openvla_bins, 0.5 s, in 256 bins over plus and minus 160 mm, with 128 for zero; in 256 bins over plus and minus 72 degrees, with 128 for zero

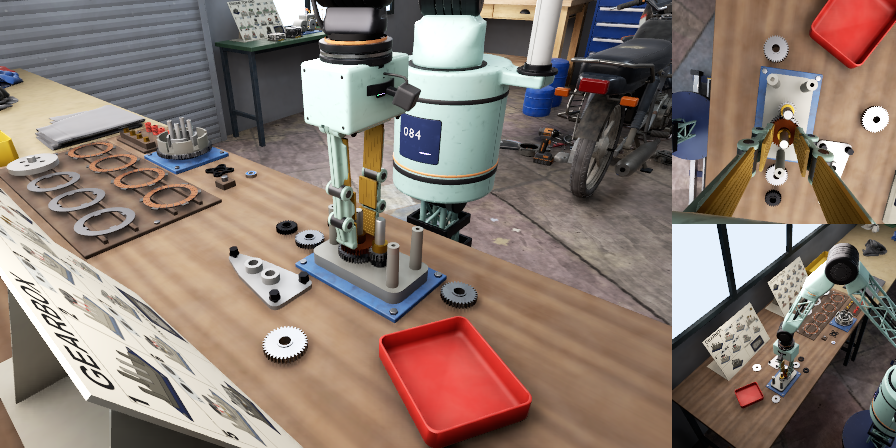R 33 1 681, 4 86 51, -69 39 -61, 37. Base. Camera 1245, -3 -86 -50

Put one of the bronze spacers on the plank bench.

128 128 129 128 128 128 0 128 128 128
